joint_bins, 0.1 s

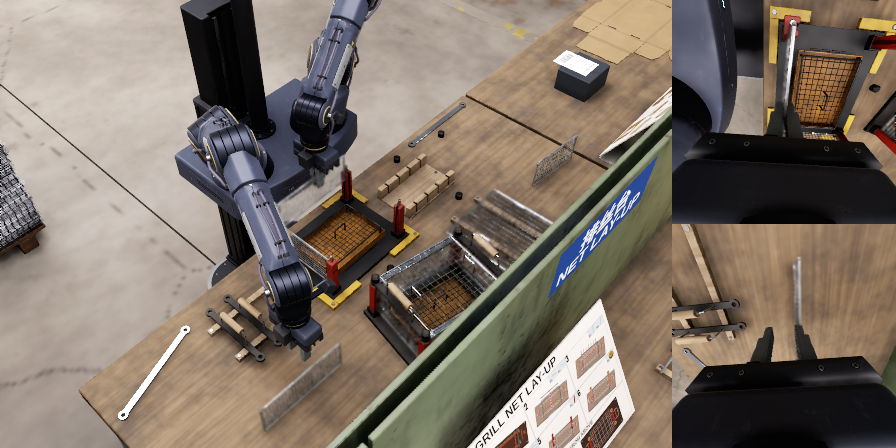R joints 11 50 -20 50 -3 73 68, 592 -438 136, 0 0 -100, 100 -2 0, 30. L joints -43 37 13 108 -24 55 -17, 288 -80 161, 0 0 -100, 100 1 0, 4. Torso joints 532. Base. Camera 1244 -926 1430, -48 46 -75, 71 70 -4

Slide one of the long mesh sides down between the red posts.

130 136 129 119 129 127 129 70 128 134 125 131 125 119 130 0 128 128 128 128
